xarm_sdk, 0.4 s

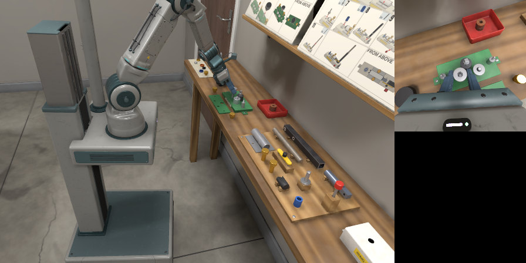R 530 268 60, 60 -4 -80, -5 -100 1, 31. Base. Camera 248 -942 679, 8 81 -58, 100 -6 6
arm.set_servo_cartesian([529.8, 268.2, 60.3, 179.5, -37.3, -2.5])
arm.set_gripper_position(240)
base.move(0.0, 0.0, 0.0)

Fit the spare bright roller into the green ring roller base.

arm.set_servo_cartesian([530.0, 268.7, 39.2, 179.5, -37.3, -2.5])
arm.set_gripper_position(159)
